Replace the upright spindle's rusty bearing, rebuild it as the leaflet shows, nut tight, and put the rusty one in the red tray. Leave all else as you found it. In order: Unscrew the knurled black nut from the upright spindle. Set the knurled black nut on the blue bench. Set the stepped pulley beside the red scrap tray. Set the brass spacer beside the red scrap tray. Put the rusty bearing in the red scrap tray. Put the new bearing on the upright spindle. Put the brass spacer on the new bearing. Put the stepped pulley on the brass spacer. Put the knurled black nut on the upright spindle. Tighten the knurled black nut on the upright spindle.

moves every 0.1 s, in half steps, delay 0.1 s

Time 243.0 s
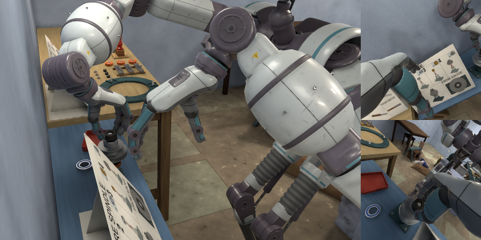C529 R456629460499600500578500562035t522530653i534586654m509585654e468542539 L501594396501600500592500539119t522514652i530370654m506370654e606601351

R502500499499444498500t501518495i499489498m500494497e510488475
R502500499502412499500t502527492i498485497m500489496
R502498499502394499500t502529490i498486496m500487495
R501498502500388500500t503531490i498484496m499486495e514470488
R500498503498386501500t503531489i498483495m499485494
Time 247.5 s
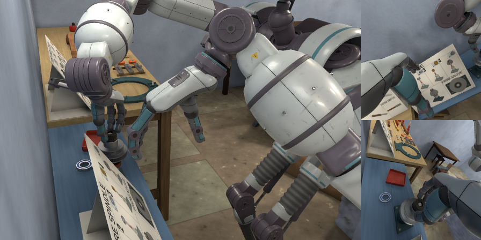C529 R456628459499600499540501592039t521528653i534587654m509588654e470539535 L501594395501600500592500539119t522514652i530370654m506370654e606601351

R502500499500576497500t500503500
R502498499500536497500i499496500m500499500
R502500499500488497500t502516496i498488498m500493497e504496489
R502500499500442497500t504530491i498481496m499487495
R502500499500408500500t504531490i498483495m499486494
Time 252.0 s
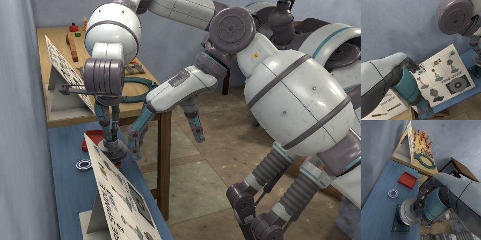C529 R456628460500600500487500599029t522534652i534584655m508583654e470538537 L501594395501600500592500539119t522514652i530370654m506370654e606601351

R498496501500396500500t503534487
R498496501500396500500e500468572
R497496503498396501500
R497496503497396500500t503534488i498481494m500484493e496484599
R496496501499394498500
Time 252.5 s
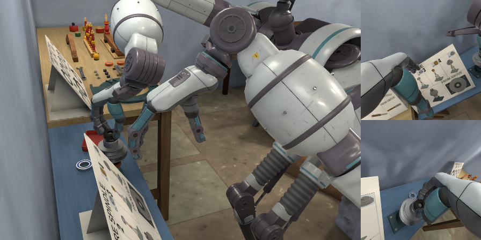C529 R457628460500600501411500546029t522533653i533583655m508582654e470531552 L501594395500600500592500539119t522514652i530370654m506370654e606601351

R496496501499394498500t502533488i498482494e498502616
R496496501497396500500t502532489i497483495m500485494
R494496500496400498500
R494496500497404497500t502531490i497484495m500486495e505524602
R496498501497414497500
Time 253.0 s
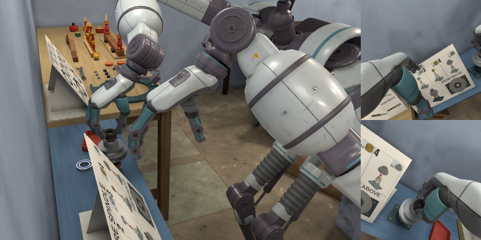C529 R457627460499600501411500455029t522533653i534582655m509582654e469533580 L501594396500600500592500539119t522514652i530370654m506370654e606601351

R497496500497424497500t502530490i498484495m499487495e509506556
R497498500497438497500e509496535
R496496498497466497500
R496498498497490497500
hold
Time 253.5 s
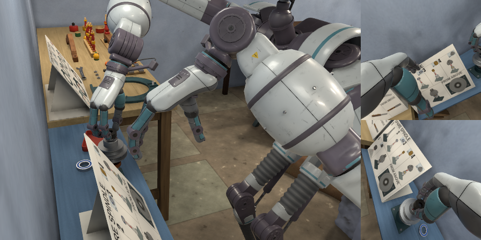C529 R457627460499600501453500412029t522533653i534582655m508582654e471534592 L501594396501600500592500539119t522514652i530370654m506370654e606601351

hold
R497498500t501521494i498489497m500491496
R497498500499508498500t500505499i499498499m500498499
R499498498499532498500t500499500i500501500m500501500e490526498
R499500498500560500500e479548489
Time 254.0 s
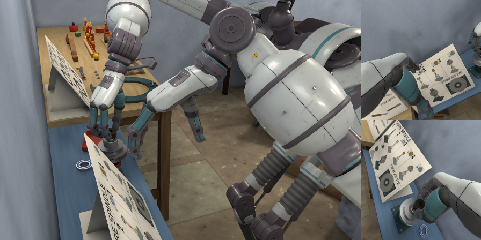C529 R457627460500600500452500412030t522532653i534583655m508583654e471534592 L501594396501600500592500539119t522514652i530370654m506370654e606601351

R497502500498580501500t500500499i500501500m500501500
R499500498500592503500m500501500
R500498497501602502500t500497500i500503500m500504500
R502500496501610502500t500494500i500507500m500507500
R500502497503614503500i499506500m500505500e497484369
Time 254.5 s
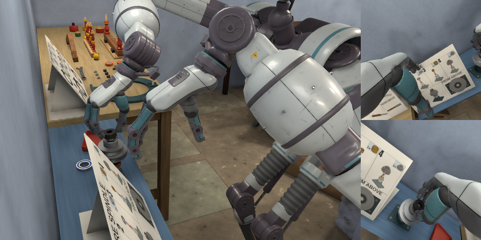C529 R457627460501600499407501464036t522529653i535585655m508585655e467539581 L501594396501600499592500539119t522514652i530370654m506370654e605601351

R500502497503616503500t500497501i499503500e507474363
R502502499504616502500t500504501i499495500m501496500
R503500497504616502500t500508501i500491500m501493500e516486379
R503502497506614500500t500511500e521484391
R502500496504606502500t500506500i500494500m500495500
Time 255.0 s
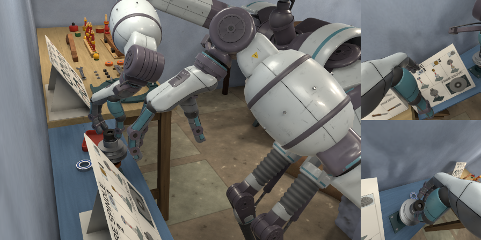C529 R456628460500600498421501561038t522528654i534586655m509587655e468535551 L501594395501600499592499539119t522514652i530370654m506370654e606601351

R502500499503588500500t500503499i500498499m500498499e507516441
R500502500502552499500t502516495i499491497m499490496
R502500499502508499500t503530490i498484495m499484493
R503498500502458499500t505537486i497481494m499481492
R501498502502420499500e502474536
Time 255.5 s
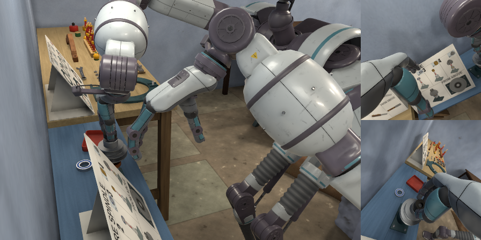C529 R456628460500600499469501595030t521533653i534582654m509584654e470536539 L501594396501600500592499539119t522514652i530370654m506370654e605601351

R501498502500398500500i497481494m499481493
R498498501500390500500t502535487i497480494
R496498498499384498500t496535487m500484493e489498603
R495498497499382498500t489534487i498478493m501487494
R499498498497382500500t486532488i498481494
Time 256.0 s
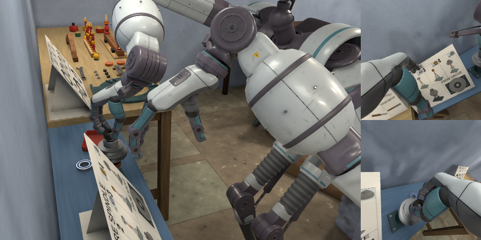C529 R457628460500600501407500537024t535536652i533582654m507580653e469532555 L501594396500600500592500539119t522514652i530370654m506370654e606601351

R500496500496384498500t481529489i498483495m502488495e499516632
R502498506497390497500t489526490i498489496m501488495
R501496510497396497500t487520493i499493498m501488496e505526615
R498494515496408498500t488516495i499494499m500487497e509522598
R496494514496420495500t486511497i500495499m500489497
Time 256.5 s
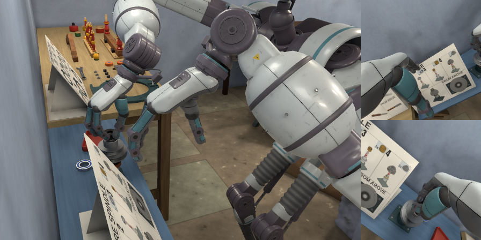C529 R457628458499600502419501442009t539547649i532573652m508581653e468536583 L501595395501600500592499539119t522514652i530370654m506370654e606601351

R494498511496436495500t485505499i500497500m500490497
R491504508497464497500t485500501i500499500m500491497
Rt486497501i500502500m500493497
R488506508500500497500t486496501i500504501m500494498
Rt486495501m500495498
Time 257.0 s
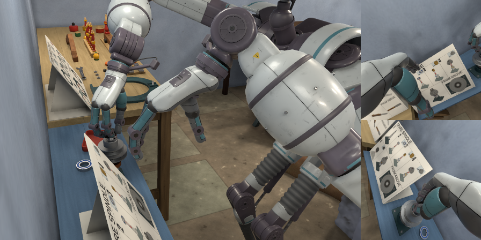C529 R458626459499600500453499412012t536545651i533572653m508583655e469539593 L501594395501600500592500539119t522514652i530370654m506370654e606601351

Ri500503501
Rt491497501m500496499
R490510506t491495501i500506501m500501500
Rt489488501i501511501m500507500
R491512505t489485502i500514501m500510500
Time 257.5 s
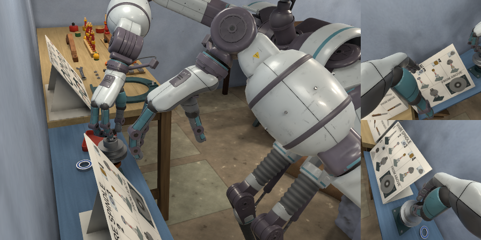C529 R458626459499600500453499412020t533540652i533578654m509582655e469539594 L501594395501600500592500539119t522514652i530370654m506370654e606601351

Rt490488501i500510500m500509500
R496506501t494492500m500504500
Rt498497500
Rt501500500
hold
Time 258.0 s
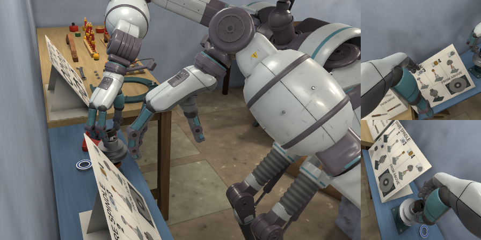C529 R456628460500600500453500412049t520523654i533592655m509592655e469540594 L501594396501600500592500539119t522514652i530370654m506370654e605601351

hold
hold
hold
R498500501494500490500
R495500504487500479500e501522528
R491498508483500472500
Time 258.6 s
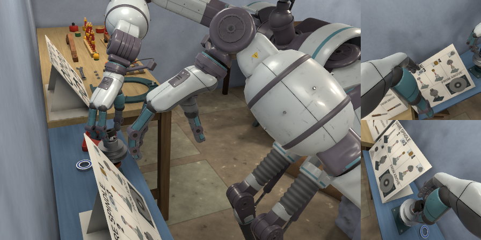C529 R457627460502600499453500412048t521524654i533592655m509592655e469541595 L501594395501600500592500539119t522514652i530370654m506370654e606601351

R489496509481500469500
R491498508479500470500
R491500505483500475500t500503500i500498500m500498500
R494502502490500485500t500507500i500495500m500495500
Ri500495500m500495500
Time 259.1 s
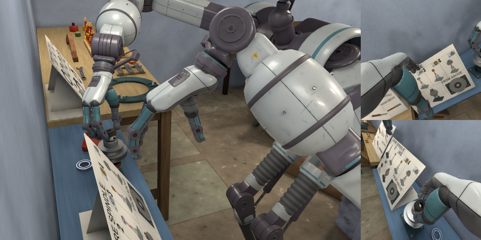C529 R455627461526595484452498412047t521524654i533591655m509592655e469552604 L501594396501600500592500539119t522514652i530370654m506370654e606601351

R503502500499500498500t500506500i500495500m500495500
Rt500501500i500495500m500495500
R500502500t500509498i500495499m500496499
Rt502521494i499491497m500492496
Rt502525493i499489497m500491496
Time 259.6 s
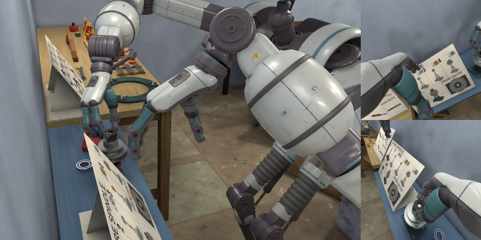C529 R455627461529594482452497412033t521531654i534585655m509584655e469554605 L501594395501600500592500539119t522514652i530370654m506370654e606601351

hold
Rt503525492i498487497m499490497
hold
Rt503523493i498488497m500491497
Rt503521494i499489497m500492497
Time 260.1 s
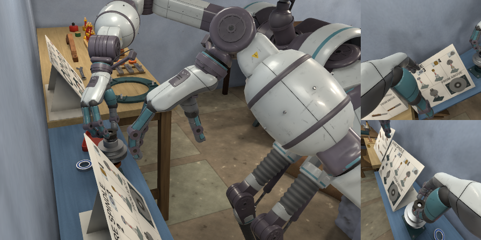C529 R455627461529594482452497412029t521534653i534584654m508582654e469554605 L501594396501600500592500539119t522514652i530370654m506370654e606601351

Rt502515496i499492498m500494498
Rt501505499i499498499m500498499
R500500497t499500500i500501500m499500500
R500502497504500505500t500499500i500501500m500501500e501482492
R502502496506500510500i500502500m500501500
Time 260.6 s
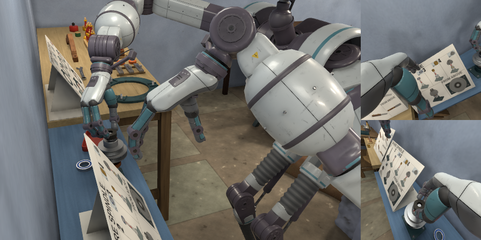C529 R455627461529594481452497412031t521532653i534584654m508583654e469554605 L501594396501600500592500539119t522514652i530370654m506370654e606601351

R506502495513500518500m500502500
R508504493517500525500t500499499i500504500m500504500
R508502493518500530500t500495499i500506500m500506500
R508502493518500530500t501494500
R506500495515502524500t501495501i500502501e502458463
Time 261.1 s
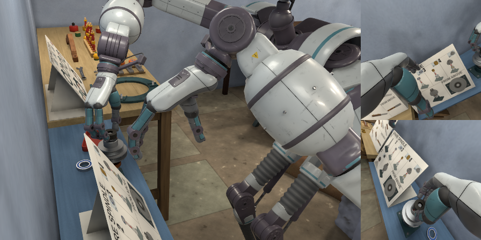C529 R456628460513599492453499412038t521529652i534589654m508587654e469544599 L501594395501600500592499539119t522514652i530370654m506370654e606601351

R505500496512502516500t501498501m501502501e502470472
Ri500499500
Rt500503500i500498499m500499500
R498500501t500506500i500494500m500495500
Ri500495500
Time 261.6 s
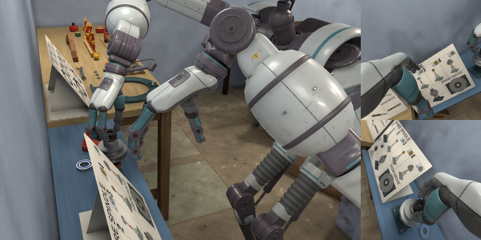C529 R457628460500600500452500412045t522525653i534590654m509591655e469538593 L501594395501600500592500539119t522514652i530370654m506370654e606601351

R500502500t500504500i500496500m500495500
Rt500499500m500498500
Rt500508498i499496499m500497498
Rt502522494i499489497m500491496
Rt503535488i498483495m499485494
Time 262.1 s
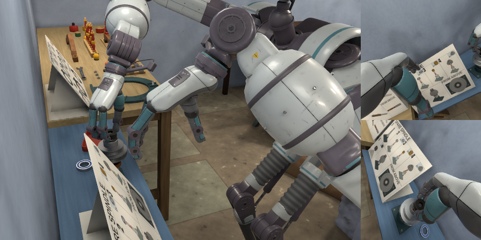C529 R457628460500600500452500412033t521531653i533584654m509583653e469538593 L501594395501600500592500539119t522514652i530370654m506370654e606601351

Rt504535488i498483495m499486495
Rt504535488i498482495m499485495
hold
Rm500486495
R500498497t503531490i497485496m500488496
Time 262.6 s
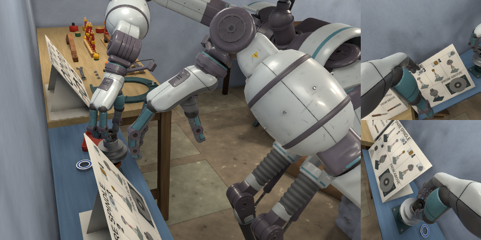C529 R457628460500600500452500412029t522532652i534582654m509581653e469538593 L501594396501600500592500539119t522514652i530370654m506370654e606601351

R500496497t503527492i497488497m500490497
R499492498t502524493i498489497m499492497
R499492498t502521495i499490498m500493498
Rt502518496i499492498m500494498
R500496500t501516496m500495498
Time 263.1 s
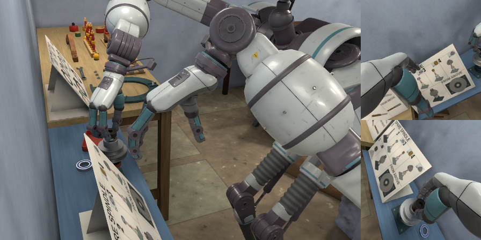C529 R457627460501600500452500412030t521532653i534583655m509582654e469538593 L501594396501600500592500539119t522514652i530370654m506370654e606601351

Rt501515496i498493498
Rt501514497m500496498
R499498498t502517496i498491498m500494498
R499486498500508500500t502520495i499489497m500492497
R500472500500516500500t502522494
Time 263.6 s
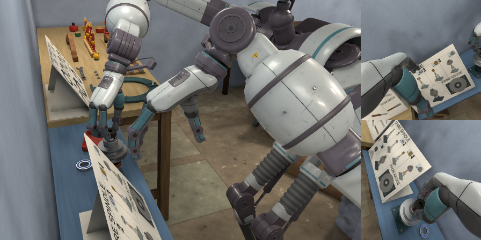C529 R457627460501600500452500412030t522532653i533583655m509582654e470538593 L501594395501600500592500539119t522514652i530370654m506370654e606601351

R500460506498528501500t502524494i498487497m500490497
R500460516501536502500t502523494e513468502
R495468534501540502500t502522494e516468512
R492484552501538502500t501520495i498488497m500491497e514484528
R487504567500538500500t501518495i499489497m500492497e506522546
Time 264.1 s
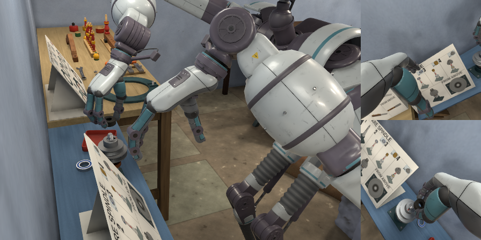C529 R456618465500600500429500430030t522533653i534583655m509582654e472532594 L501594395501600500592500539119t522514652i530370654m506370654e606601351

R487524573500540500500t501516496i499490497m500493498e500538545
R489550566500540500500t501515497e495540528
R490564552501540502500t501514497i498491498m500494498
R495584537503540500500i498492498
R497592527503538500500t501514497
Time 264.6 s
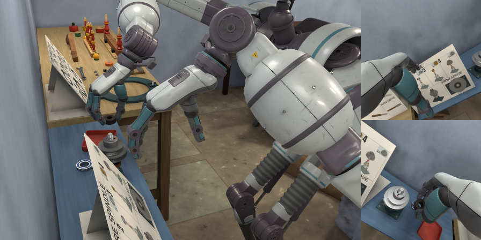C529 R453629481500600499409500459030t522532653i534583655m509582654e472539604 L501594396501600500592500539119t522514652i530370654m506370654e606601351

R497598518501530502500m500495498e477542464
R496598514501522502500t501513497
R498598513501512502500
R499594511
R499588508e487548485
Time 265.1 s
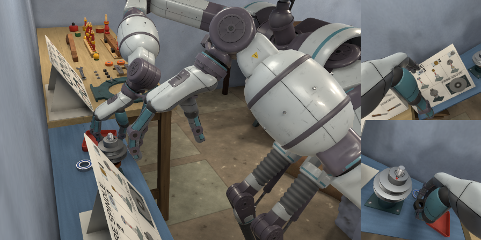C529 R452654485500600500402500479030t522532653i534583655m509582654e467552597 L501594395501600500592500539119t522514652i530370654m506370654e606601351

R500578506t501514497e488542484
R501560502e491532487
R500544500
R500528500
R500518500t501511498i499494499m500496499
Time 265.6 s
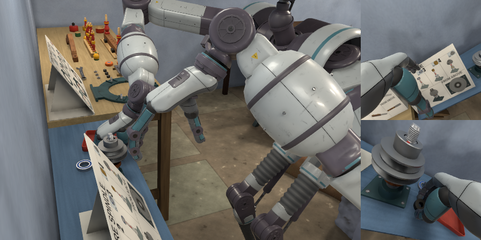C529 R452671486500600500402500479030t522532653i534583655m509582654e464562594 L501594395501600500592500539119t522514652i530370654m506370654e606601351

R501512502t500504500i500498500m500499500
R500506500t500499500i500501500m500501500
hold
Rt500499500i500501500m500501500
Rt500498500
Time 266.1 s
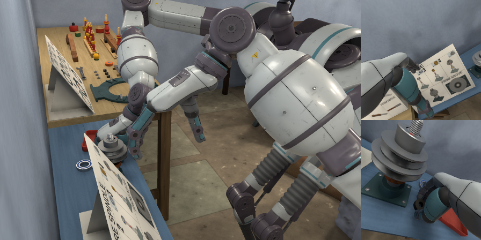C529 R452673486500600500402500479033t521531653i534585655m509584654e464564593 L501594395501600500592500539119t522514652i530370654m506370654e605601351

Rt500496500i500503500m500503500
Rt500492500i499508500m500507500
Rt500492500i499509499m500508500
Rt500493500i499508499m500505500
Rt500495500i500503499m500501500
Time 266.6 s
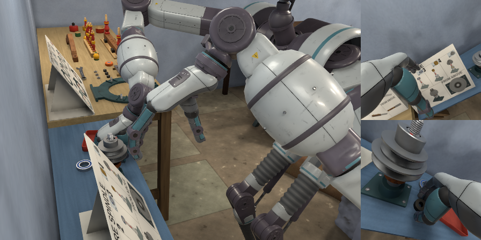C529 R452673486500600500402500479047t521524653i533592655m509591654e464564593 L501594395501600500592500539119t522514652i530370654m506370654e606601351

R500498500i500499500
R500484500t500498500i500497501
R500466500t500501500
R502442499t500503500
R503424497t500499500i500503500m500504500e511454509
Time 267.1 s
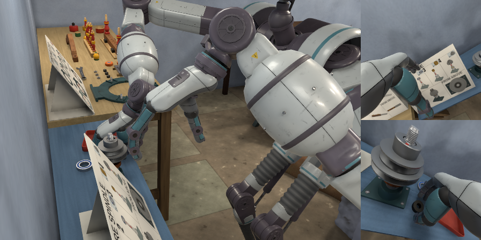C529 R452668486500600500402500479050t521521653i533592655m509591654e464562594 L501594395501600500592500539119t522514652i530370654m506370654e605601351

R502408493t500499500e514440509
R501404492502502499500
R504404489502508499500
R502402485500516500500
R504404480500524500500e509440468
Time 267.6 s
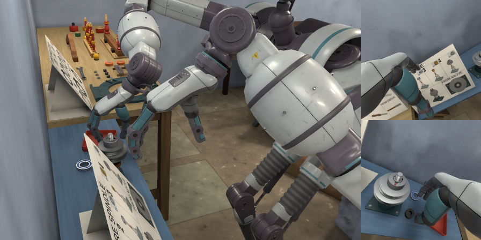C529 R453644484500600499402500483054t521521653i533595655m509595654e467549597 L501594395501600500592500539119t522514652i530370654m506370654e605601351

R505406472502530499500
R508414458502532499500
R511430445503534500500
R511450434503534500500
R510468427501534502500
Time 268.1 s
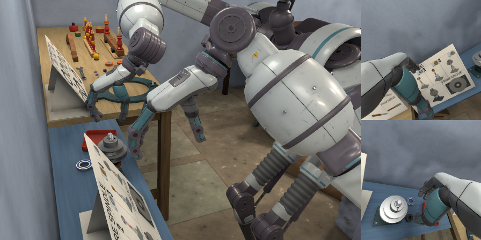C529 R454622474500600499401500510054t521521653i533595655m509595654e468536584 L501594396501600499592499539119t522514652i530370654m506370654e606601351

R510492433501534502500e498486392
R509510444501532502500
R507532465500526500500
R503546482500518500500
R500552494
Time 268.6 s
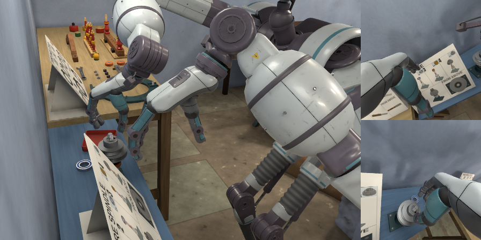C529 R457624460500600500407500537054t521521653i533595655m509595654e468534560 L501594395501600500592499539119t522514652i530370654m506370654e606601351

R499546498
R501536502
R500522500t500503500i500497500m500498500
R500512500t500506500i500494500m500494500
R500506500t500509500i500491500m500491500
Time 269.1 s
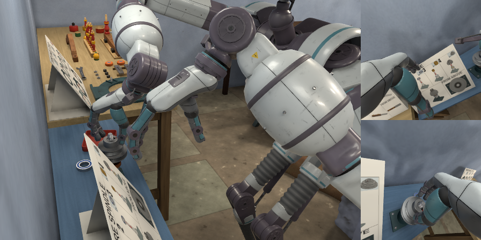C529 R457634460500600500408500539051t521522653i533594655m509594654e466540556 L501594395501600500592500539119t522514652i530370654m506370654e606601351

Rt500510500i500494500m500490500
R500502500t500503500i500494500m500495500
Rt500499500i500498500m500500499
Rt501514497i500492498m500494498
Rt503530492i499486496m499487495
Rt504538487i498482494m499483494
hold
Rt504538487i498480494m499482493
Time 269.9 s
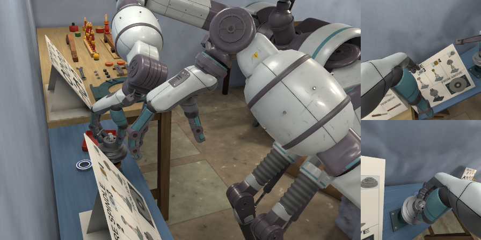C529 R457634460500600500408500539035t521530653i534585654m509585654e466540556 L501594395501600500592500539119t522514652i530370654m506370654e606601351

R498496501
R498482501t504536488m499482494
R500464500t503533489i497482495m500484494
R500440500t503530491i497485496m500486495e512464508
R500424500t502526493i498487497m500488496e515456511
R500412500t502523494i498488497m500489497e516456512
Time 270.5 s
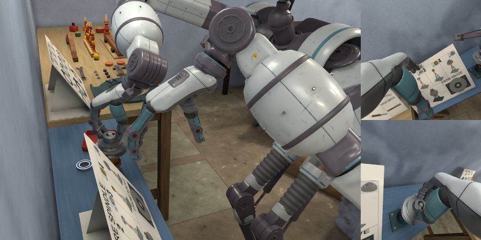C529 R457629460500600500408500539035t522530653i534584654m509585654e467537557 L501594395501600500592499539119t522514652i530370654m506370654e606601351

R500410503t502521494i498488497m500490497e517456517
R492420509t502520495i498489497m500491497
R482438521t501519496
R462468544t502524494i498487497m499488496
R445490564t502527492i498486496m499487495
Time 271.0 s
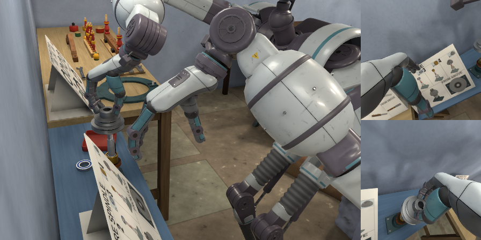C529 R455609462500600500408500538036t522529653i534585655m509585655e470527563 L501594395501600500592500539119t522514652i530370654m506370654e606601351

R433508578t502528492e498514579
R428516582t502527492e500516582
R430528580t502528492e501522579
R435538578e500530572
R440548574e499536565
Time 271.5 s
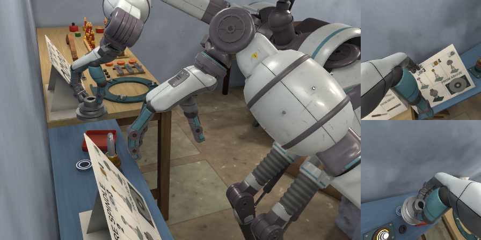C529 R438611481500600500408500539035t522529653i533585655m509585654e470531583 L501594396501600500592500539119t522514652i530370654m506370654e606601351

R439554573500502500500e500536561
R440558571e501538555
R440558571e502538554
R442556570e504538553
R442558570e505536549
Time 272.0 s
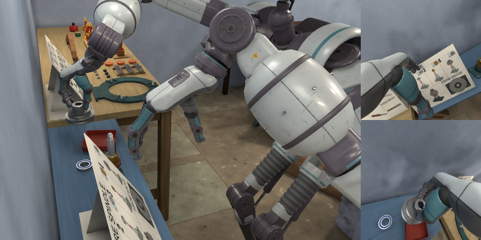C529 R422626500501600500408501539035t522529653i533585655m509585654e470541598 L501594395501600500592500539119t522514652i530370654m506370654e606601351

R442558570e507536547
R442560570e507536544
R445562564e505536536
R452564558e502536527
R466568540e500534518
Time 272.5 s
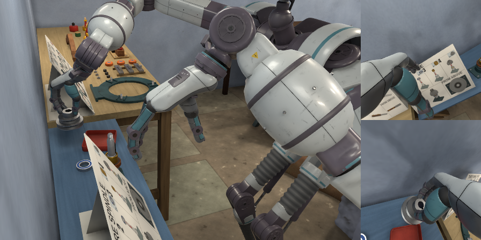C529 R406643518501600500408500539035t522529653i533585655m509585654e471551610 L501594396501600500592500539119t522514652i530370654m506370654e606601351

R477568525e497534508
R491560511e494528500
R497544503e493520492
R500530500e496512495
R503524500t501520495i499490498m500491497e497510497
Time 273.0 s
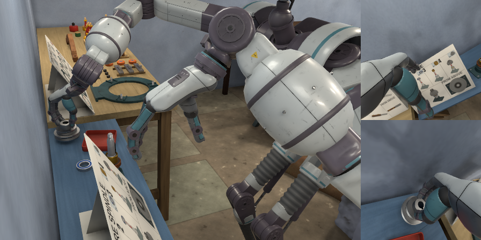C529 R401659525500600500408500539035t522529653i533585655m509585654e470559611 L501594395501600500592500539119t522514652i530370654m506370654e606601351

R500510500t500506499i500497499m500497499
R502504499t500499500i500501500m500501500
R500502500
Ri500501500m500501500
Rt500499500i500501500m500501500
Rt500497500i500503500m500503500
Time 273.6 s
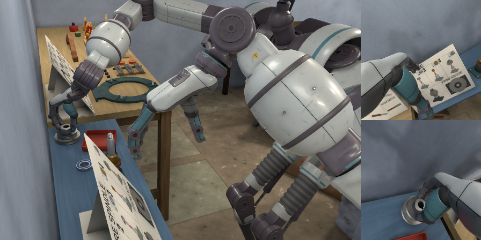C529 R401663524500600500408500539040t521527653i534587655m509587655e469560610 L501594395501600500592500539119t522514652i530370654m506370654e605601351

Rt500494500i500507500m500508500
Rt500494500i500507500m500507500
Rt500497500m500504500
R502496499
R505484496
R511468488t500503500i500498500m500498500
